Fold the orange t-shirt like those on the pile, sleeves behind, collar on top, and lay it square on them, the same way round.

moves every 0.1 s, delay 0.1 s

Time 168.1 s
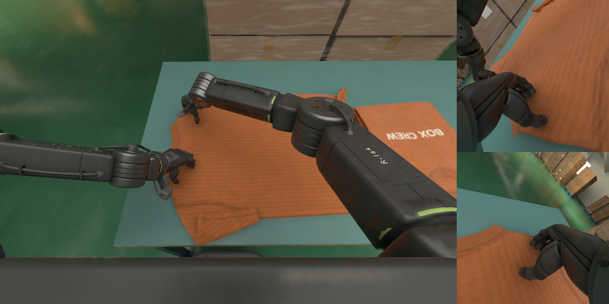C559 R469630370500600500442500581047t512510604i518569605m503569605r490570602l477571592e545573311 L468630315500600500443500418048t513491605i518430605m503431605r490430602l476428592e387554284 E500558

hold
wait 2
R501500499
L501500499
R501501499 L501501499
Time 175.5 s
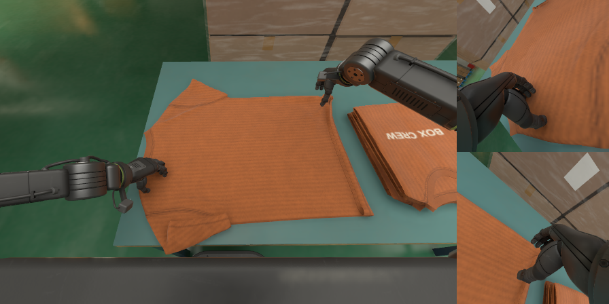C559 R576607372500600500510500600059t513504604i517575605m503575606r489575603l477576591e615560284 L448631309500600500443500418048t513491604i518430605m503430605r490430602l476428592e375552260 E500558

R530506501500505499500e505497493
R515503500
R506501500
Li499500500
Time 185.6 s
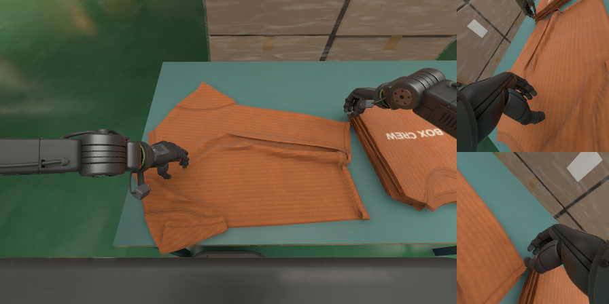C559 R597615361500600500493500600013t513529603i517554605m503555605r489554602l477556592e624560267 L469615310499600500429500430034t512484605i517438606m503438605r489437602l477435592e380550274 E500558

R499504502500502500500t501506498i500496499m500497499r500499500l500499500 L559494502500510499500t501492498i500503499m500502499
R498505502500502500500t500501500i500497500m500496500r500498500l500499500 L558495501500510499500t500496500i500504500m500504500r500503500l500504500
R498505501500502500500t500505499i500498500m500498500l500499500 L555496501500509500500t500493498i500504499m500502499
R498505500t499495502i500502501 L552498500501509499500t500501500i501500500m500500501l500501500
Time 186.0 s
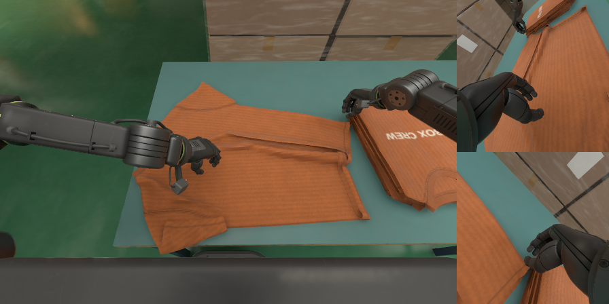C559 R596617362500600500495500600010t513530603i517551605m503553605r489552602l477554592e623561268 L489613311499600500421499438025t513478604i517441605m504440605r489441602l477439592e396549295 E500558

R498505500500501500500t500501500i500499500m500499500l500499500 L551500500501508499500t500499500i501500500m500500501r500502500l500502500e550501532
R498505500500501500500t501508497i500495498m500497499r500499500l500499500 L552502499501508499500t501491498i500505499m500503499r500504500l500504500e549504528
R498505500t500499500i500499500m501500500 L554503499500508499500t500499501i500502501m500504500e554504525
R499505500500501500500t500503500i500498500m500499500r500499500l500499500 L555505498500508499500t500499501i500503501m500505500r500504500l500504500
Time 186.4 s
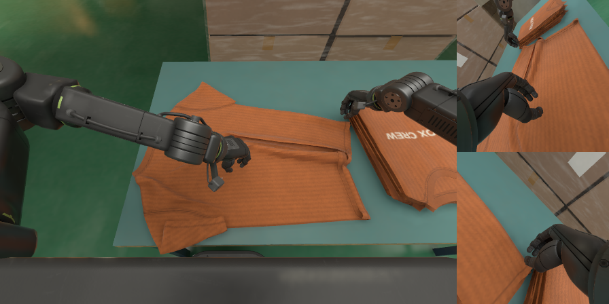C559 R596619362500600500496500600005t513533602i517549604m503551605r489551602l477553592e622562269 L508613311499600501416500446017t513473603i518444604m504442605r489444602l477442592e413550307 E500558

R499505499t499494502i500503501 L555507498500508499500i500502500
R499505499500502500500t500499500i500501500m500499500r500499500l500499500 L553509498501508499500t500498500i500505500m500505500r500503500l500503500
R498505499t500506498i500496499m500498499 L550511497501507499500t500491497i500506498m500502499
R498506499t500499500i500500501m500500501r500499500l500499500 L545513497501507499500t500499500i500501500m500501500e546510505
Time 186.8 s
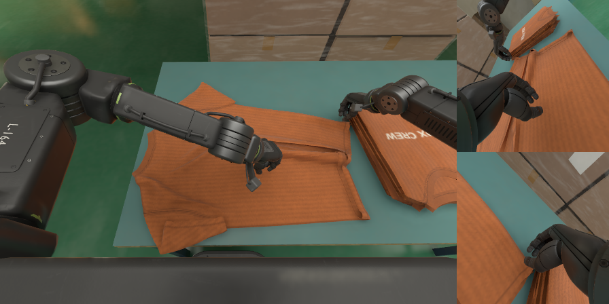C559 R596622362500600500498500600008t513530604i517551605m503551605r489550602l477552592e622563269 L527616310499600500411499455013t513473604i518448605m504447605r489448602l476446592e432553313 E500558

R498508499t500504499i500498500m500499500 L539514498500508499500t500499500i500501500m500501500r500502500l500502500
R499510499500501499500t500495502i500501501m500500501r500499500l500499500 L531517499500507499500t501492497i499505499m500503499r500503500l500503500
R499512499t500500501i500498499m500499499 L523522500500506499500t500499500i500502500m500503500
R499513500t501508497i500494498m500497499 L514526500501504499500t500494498i500503499m500502499
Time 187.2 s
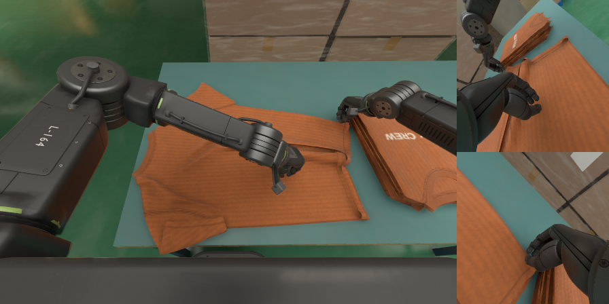C559 R595626362500600500499500600006t513531604i517549605m503550605r490549602l477551592e621565270 L541622310499600500407499463003t513467603i517452604m504449605r489450602l476449592e446556315 E500558

R499514499t500499500i500499500m500499500 L507527500t499506502i500498501m500500501
R499513499t500504499i500498500m500499500 L502524500501501500500t500500501i500501500m500501500
Rt501507497i500496498m500498499r500495500l499496500 L500515500t501489496i500506498m500503499
R499503499t500497502i500502501m500500501r500499500l499497500 Lt500501500i500499500m499500500
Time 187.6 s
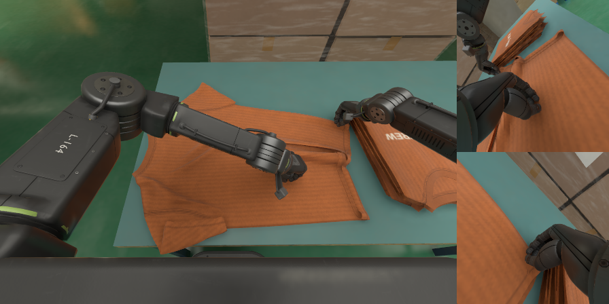C559 R596630362501600500499500600000t513534603i518546605m503548605r490549602l477551592e620567271 L544631310500600500406500466004t513468604i518452605m504451605r490451602l476450592e451563314 E500558

Rt499494502m500501501r500501500l500501500 Lt499504501i500498501m500500501
Ri500504501l500503500 L499500499
Ri500501500 Li500499501
Rl499502500 Lt500501501
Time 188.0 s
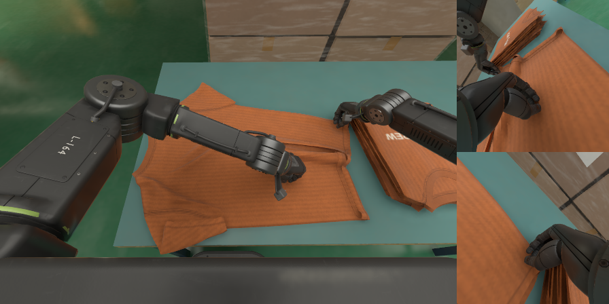C559 R595631362501600500499500600005t512531604i518549605m503549605r489549602l477550592e620567271 L544632310500600501406500466005t512469604i518452605m503451606r490451602l476450592e451564314 E500558

hold
L498499499
hold
L498499499
Rl500499500
hold
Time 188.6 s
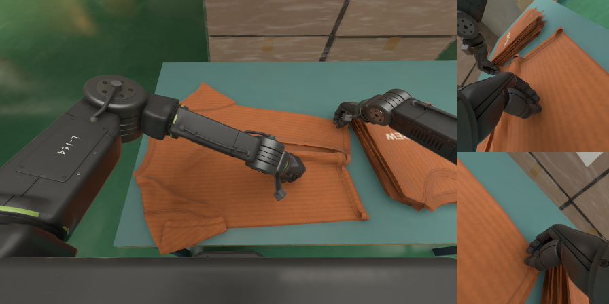C559 R595631362500600500499500600006t512530604i518549605m503549605r489549602l477551592e620567271 L543631310500600501406500466006t512470605i518451606m504451606r490451602l476450592e451564314 E500558

hold
L499500499
hold
R499500499 L499501499
R499501499 L499501499
L499502499
R499501499
R499501499 L499502499
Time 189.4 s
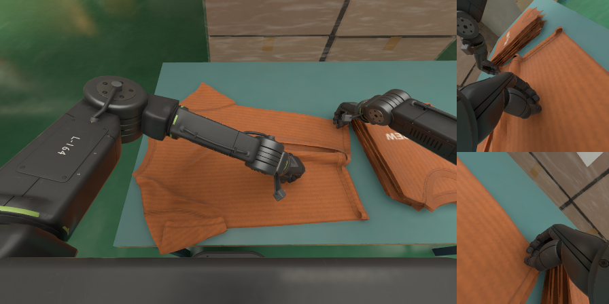C559 R595631363500600500499500600006t512530604i518549605m503549605r489549602l477551592e620567271 L543632310500600501406500466006t512470605i518451606m504451606r490451602l476450592e451564314 E500558

hold
hold
R500500499
R499500502 Lt501501500
R498500508 L499501499
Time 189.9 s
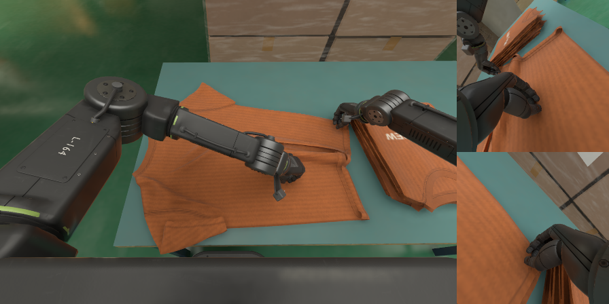C559 R595632363500600500499500600006t512530604i518549605m503549605r489549602l477551592e620567271 L543632310500600501406500466005t512470605i518451606m504452605r490451602l476450592e451565314 E500558

R497500514
R496500518 Lm499500500
R496500520501500500500
R496500520
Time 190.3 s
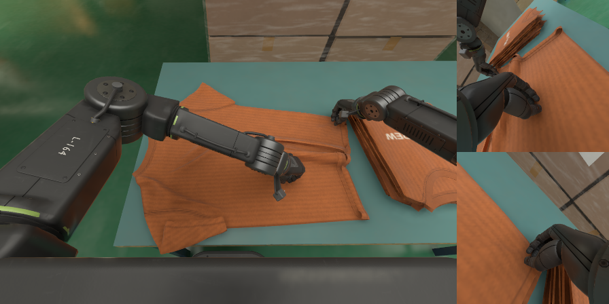C559 R595632368500600500499500600006t512530604i518548605m503548605r489549602l477551592e618569274 L543632310500600501406500466006t513470604i518452605m503452605r490451602l476450592e451565314 E500558

R496500520t501500500 L499500500m500499500
R496500519i500502500
R496500519 L499501500
R496500519i500502501 Li500500499m501499500
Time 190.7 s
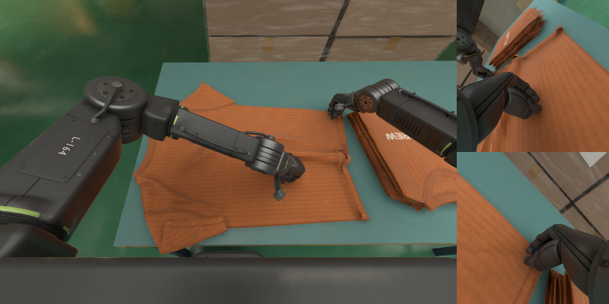C559 R594632375500600500499500600006t513530604i518548605m503548605r489549602l477551592e614570280 L543632310500600501406500466006t513470604i518452605m503451605r490451602l476450592e451564314 E500558

R496500520 L499501499
R496500520m500501500
R496500520 Li500499500
R496500520 Li500497500m500499500
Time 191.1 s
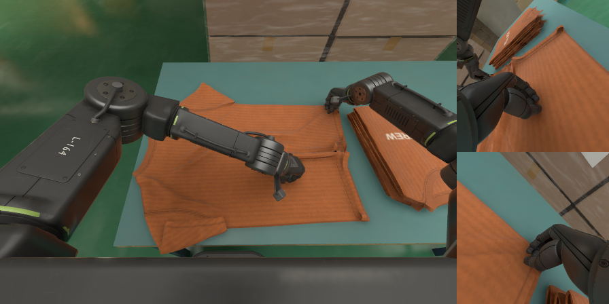C559 R593632382500600500499500600006t513530604i517548605m503548605r489549602l477551592e609572286 L543632310500600501406500466006t513470604i518452605m504451605r490451602l476450592e451565314 E500558

R496500519t500501501 Lt500495499i500501500m500501500r500504500l500504500
R496500519 Lt501491497i500503499m500502499
R496500519m501501501 Lt501487495i500506498m500503499
R496500520t500501500m500500501 Lt501491496
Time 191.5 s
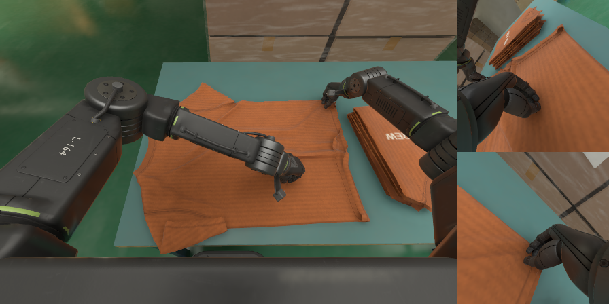C559 R592632389500600500499500600006t513530605i517548606m503549605r489549602l477551592e603572292 L543632310500600501406500466000t513464603i518452604m504452604r489454602l476453592e451565314 E500558

R496500520 Lt500496499i500502500
R496500519t500501499m500499500
R497500516 L499501499t499509503i500498501m500498501r500496500l500498500
R498500510t500501499i501501500 Lm499497502l500496500
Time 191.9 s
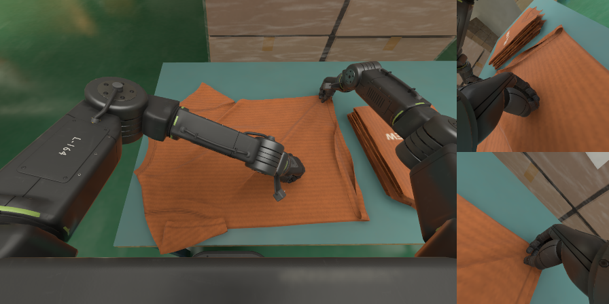C559 R591632395500600500499500600006t513530605i517549606m504548605r489549602l477551592e595573298 L543632310500600501406500466000t513462602i518453604m504453604r490455602l476453592e451565313 E500558

Lt500507502i500498502
R499500501 Lt500505502i500497502
Rm499501500 Lm500497501
Lt500504501
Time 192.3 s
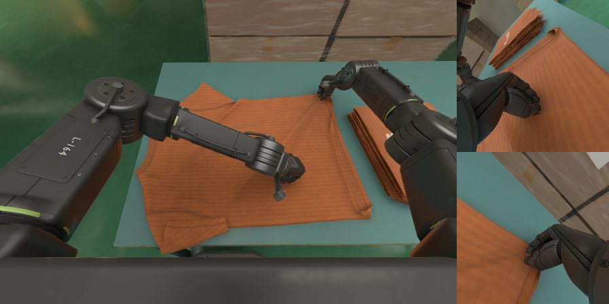C559 R591632398500600500499500600006t513530604i518548605m504548605r489549602l477551592e590572301 L544632310500600501406500466003t512468604i518453605m503452605r490451602l476450592e451565314 E500558

Ri500502501 L499502500i500496501
Ri499502501m500501500 Lt500505500m500498501l501500500
Lt500505501i500495501
hold
Lt500504501
R499499499t500499500i500502500m500501500r500501500l500501500 Li500495501
R499495498t500498500i500504500m500503500r500502500l500502500
R499488498i500503500m500502500r500501500l500501500 Li501495501
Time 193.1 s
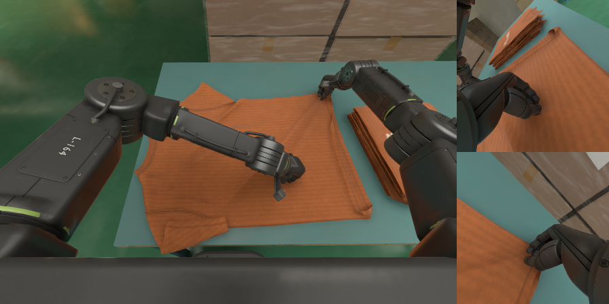C559 R590632398500600500499500600007t513530604i517549606m503549605r489549602l477551592e590572301 L544632310500600501406500466005t513470604i517452605m503451605r490451602l477450592e451565314 E500558

R498480496t500494499i500507499m500506500r500506500l500506500
R497473493500501500500t500498500i500500499m500501500r500502500l500501500 Lt500505501
R496474490500500500500t500494500i500504500m500505500r500506500l500506500 Lm500498502
R495478488t500497500i500501500m500502500r500502500l500502500
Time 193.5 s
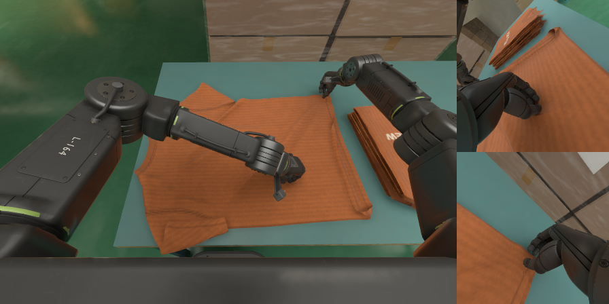C559 R590627397500600501499499600016t513526604i517554605m503554605r489554602l477555592e594570299 L544632310500600501406500466006t513470604i518451605m503451605r490451602l477450592e451565313 E500558

R494484484499498500500t500492500i500507500m500507500r500508500l500508500
R494487480t500499500i500501500m500501500r500501500l500501500
R494489475499498501500t500494500i500506500m500505500r500506500l500506500
R493490471500498501500t500499500i500501500m500501500r500501500l500501500 Lt499503501i500497502m500497501
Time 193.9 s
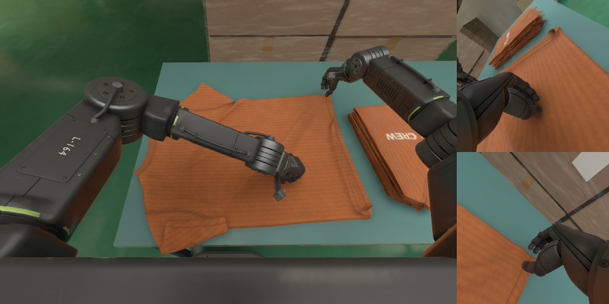C559 R589620392501600500498500600026t512520604i517558605m503558605r489559602l477561592e601568295 L544632310500600501406500466007t513471604i518451605m503452606r490451602l477450592e451565313 E500558

R492491467t500493500i500507500m500507500r500507500l500507500
R492492465500498500500t500499500i500502500m500502500r500501500l500501500
R492492463499498500500t500494500i500506500m500506500r500506500l500506500 Lt500502501
R492494461499498500500t500499500i500501500m500502500r500501500l500502500e522492474 Li500497500
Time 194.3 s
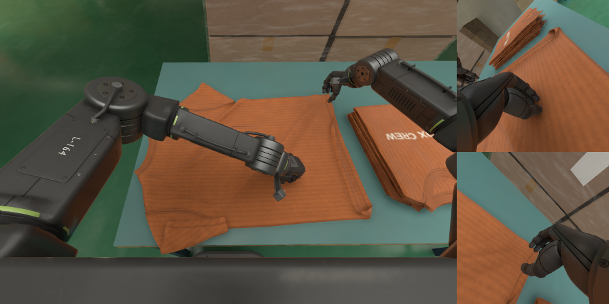C559 R586617382501600501497499600035t512516604i517563605m503563605r489564602l477565592e610567286 L544632310500600501406500466008t512472605i518451606m504451606r490451602l477450592e451565314 E500558

R492494459499498501500t500494500i500506500m500506500r500506500l500505500 Lt500501500
R492495459499498501500t500499500i500501500m500502500r500502500l500506500 Lt500501500
R492496459499498501500t500494500i500506500m500505500r500506500
R493497459499498500500t500498500i500501500m500501500r500501500l500504499 Lt500501500m500498500
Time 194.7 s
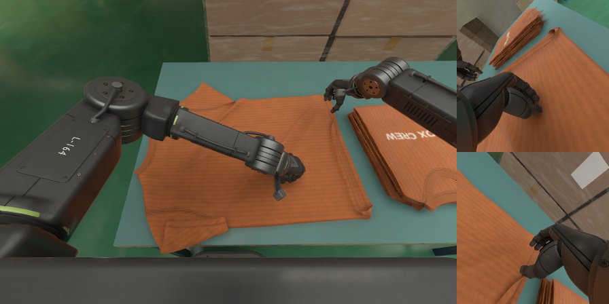C559 R584615368501600501494499600043t512512604i518567605m503568605r489568602l477571592e618564277 L544632310500600501406500466008t512471605i518451606m504451606r490451602l477450592e451565314 E500558

R493498460499498500500t500494500i500506500m500505500r500505500 Lt499500500
R494499461499498500500t500497500i500501500m500501500r500500499l500503499 Lt500499500
R494499463499498501500t500494500i500505500m500505500r500505500l500501500
R494500463t500497500i500501500m500501500r500501500l500499500 Li500498500m499499501
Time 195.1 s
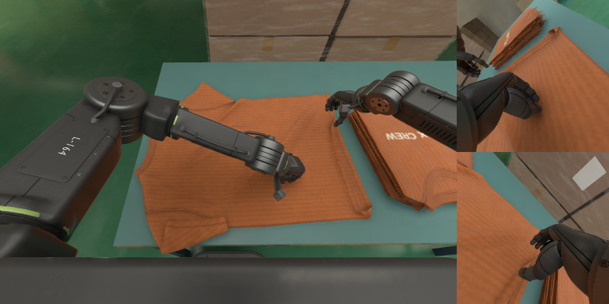C559 R582614355501600501492499600052t512507604i518572605m503572605r489572602l477575591e623562267 L543632310500600501406500466008t512471605i518451606m504450605r490451602l477450592e451565314 E500558

R494502463t501495500i500506500m500506500r500506500l500502499
R494503461i500503500m501501500r500501500l500502500
R494505460t500495500i500506500m501506500r500506500l500506498 Li500499501m500500501
R495506459t500495500m500501500r500501500l500501500
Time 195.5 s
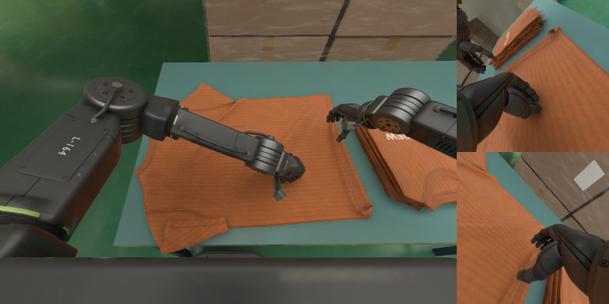C559 R580615342500600501491499600061t513502604i518576605m503576605r489576602l477577591e627558259 L543632310500600501406500466007t512470605i518450605m503451605r490451602l477450592e451565314 E500558

R495508460t500495500i500505500m500506500r500506500l500504498 Li500500501
R495509461t500496500i500504500m500502500r500502500l500502499 Lm500499500
R496510464t500496500i500505500m500507500r500507500l500505498
R496511468i500502500m500502500r500503500l499503499
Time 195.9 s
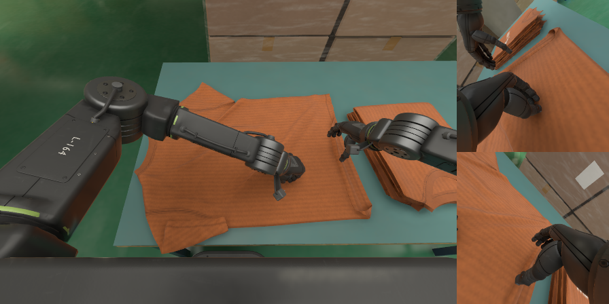C559 R578617328500600501491499600072t513496604i518582605m503580605r489580602l477580590e629554250 L544632310500600501406500466007t512470605i517451606m503451606r490451602l477450592e451565314 E500558

R497512473t500496499i500504499m500507500r500507500l499506497 Lt501500499m501499500
R497514478t500495499i500504499m500506500r500506500l499506497 Li501499499
R499518484m500506500
R499523488499500499500
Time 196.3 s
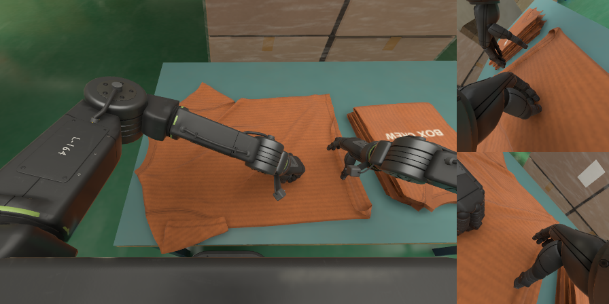C559 R577621319500600501491499600081t512492604i518588605m503587606r489588602l477585587e630551245 L544632310500600501406500466006t513470604i518451606m504451605r490451602l477450592e451565314 E500558

R499525493
R499523496 Lt500500501m500500501
R499516498 Li499500501
Lm499500501
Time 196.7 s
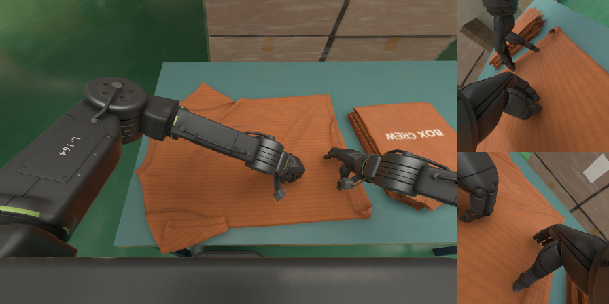C559 R577630316500600500491500600081t512489603i518589604m503590605r489590602l476588586e629553246 L543632310500600501406500466007t513470604i518451605m504451605r490451602l477450592e451565314 E500558

hold
R499500499
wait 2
R502499499
R506499499
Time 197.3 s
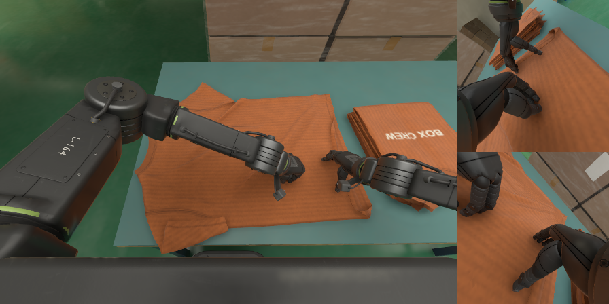C559 R577632316500600500491500600081t512489603i518589604m503590605r489590602l476588586e629554246 L544632310500600501406500466006t513470605i517451605m503452605r490451602l477450592e451565314 E500558

R512499500
R517500500 Lm500499500
R521500500501500500500
R522500499 Li501500500
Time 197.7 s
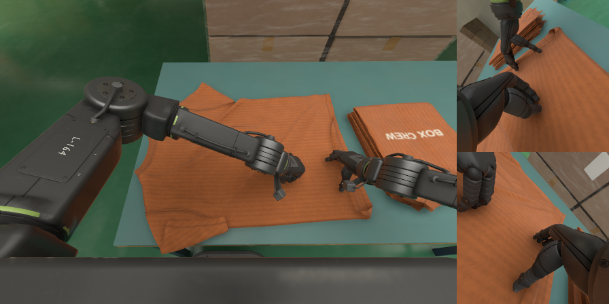C559 R581632316500600500491500600081t512489603i518589604m504590605r489590602l476588586e630552245 L544632310500600501406500466006t513470605i517451605m503452605r490451602l477450592e451565314 E500558

R523499499
R525499500500500500500
R526499500
R525499500 Lm501499500
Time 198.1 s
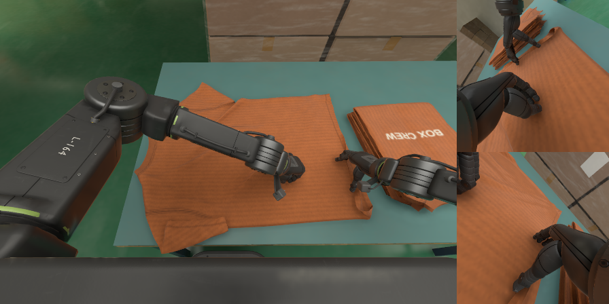C559 R589632316500600500491500600081t512489603i518589604m504590605r489590602l476588586e630548241 L544632310500600501406500466006t513470605i518452605m503451605r490451602l477450592e451565314 E500558

R523499499
R520499499 Li499500500
R516496499 Lm500500501
R512491500
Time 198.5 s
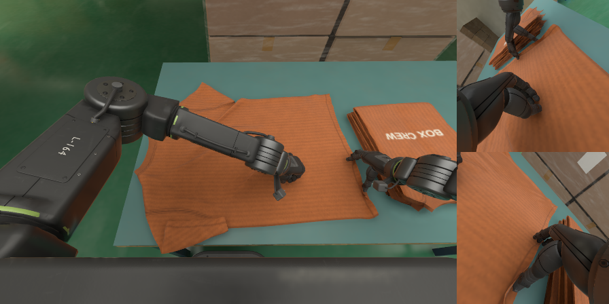C559 R597632316500600500491500600081t512489603i518589604m504590605r489590602l476588586e630545239 L543632310500600501406500466006t513470605i518452605m504451605r490451602l477450592e451565314 E500558

R508485500r501501500 Lt500501500
R505480500m498499500e499493491
R502477501r501501499 Lm499500500
R501477502m497499500r501501499
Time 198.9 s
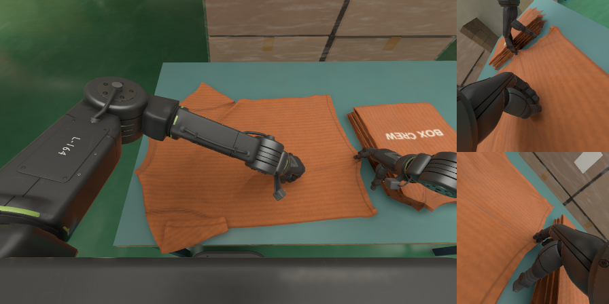C559 R601628316500600500491500600081t512489603i518589604m505590605r489589603l476588586e630542236 L544632310500600501406500466006t513470604i517451605m504451606r490451602l477450592e451565314 E500558

R500478505
R499479507r501502499
R498479509m496499500 Li501500500
R497479511m498500500
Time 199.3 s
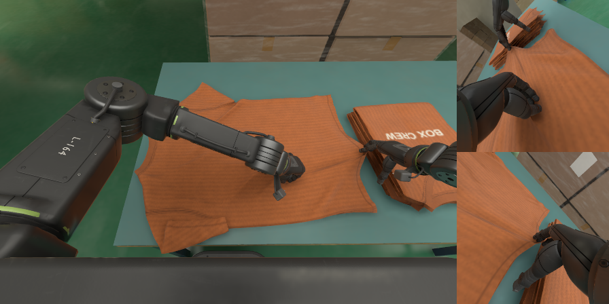C559 R601620317500600500491500600081t512489603i518589604m504590605r490589602l476588586e629540234 L544632310500600501406500466006t513470604i517452605m503451605r490451602l477450592e451565314 E500558

R496481510m501500500r500500501
R496485509 Lt499501500
R497490506 Li500499500
hold
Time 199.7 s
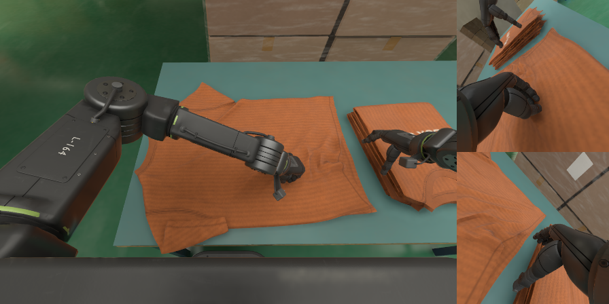C559 R600614321500600500491500600081t512489603i518589604m503589605r490591602l476588586e629540234 L543632310500600501406500466005t513470604i518452605m503452605r490451602l477450592e451565314 E500558

Lm501499500
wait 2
Lm500499501
L499494500
L498485501500498500500
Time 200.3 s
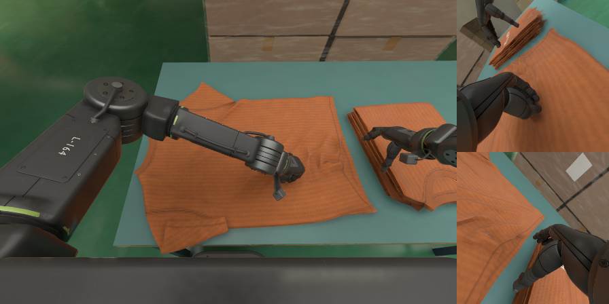C559 R600613322500600500491500600081t512489603i518589604m503589605r490590602l476588586e629540235 L543632310500600501406500466006t512470604i518452605m504451605r490451602l477450592e451565314 E500558

L496476503499496500500t500501501
L493471505499494499500t501500500
L489472510499491499500m500501499
L485477515500489500500
